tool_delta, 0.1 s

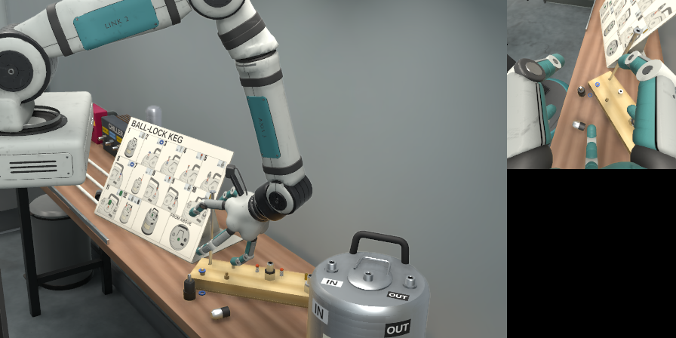R -58 669 1349, -54 62 57, 78 62 7, 127, tips 0 -72 147, 68 -22 147, 42 58 147, -42 58 147, -68 -22 147. Base. Camera 859, 1 36 93, 100 -2 0

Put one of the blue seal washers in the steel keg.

R499501528504503508501t500500500i500500500m500500500r500500500l500500500
